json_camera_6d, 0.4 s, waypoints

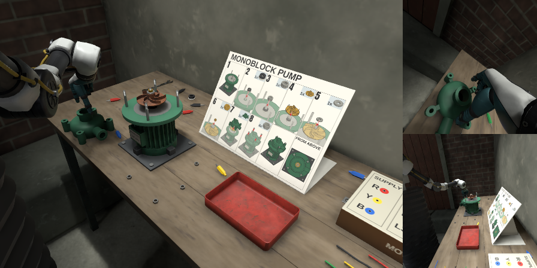R -409 -101 1013, 1 83 56, -66 -42 62, 68, tips 15 -10 124, 15 102 125, 6 44 74, -10 40 66, -21 39 60. Base. Camera 592, -1 -82 -57
{"arm": {"position": [-0.409, -0.101, 1.013], "rotation": [-0.750, 0.380, -0.542, -0.662, -0.418, 0.622], "gripper": 0.068, "thumb": [0.015, -0.010, 0.124], "index": [0.015, 0.102, 0.125], "middle": [0.006, 0.044, 0.074], "ring": [-0.010, 0.040, 0.066], "little": [-0.021, 0.039, 0.060]}, "base": [0.000, 0.000, 0.000]}

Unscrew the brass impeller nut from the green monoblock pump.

{"arm": {"position": [-0.365, -0.118, 0.979], "rotation": [-0.949, 0.187, -0.252, -0.314, -0.534, 0.785], "gripper": 0.054, "thumb": [0.015, -0.002, 0.124], "index": [0.015, 0.097, 0.125], "middle": [0.007, 0.044, 0.074], "ring": [-0.011, 0.040, 0.066], "little": [-0.021, 0.039, 0.060]}, "base": [0.000, 0.000, 0.000]}
